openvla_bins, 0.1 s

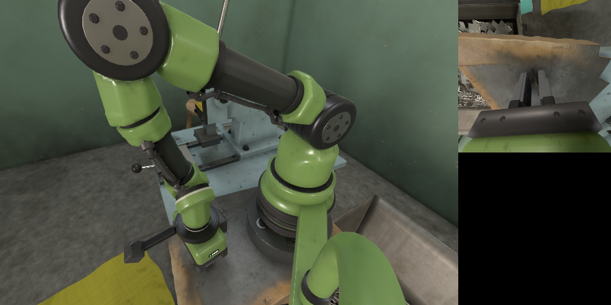R -51 197 398, 0 79 61, -57 -50 65, 17. Camera 420, 0 -79 -61

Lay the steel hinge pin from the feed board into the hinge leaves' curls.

128 129 129 128 128 128 45
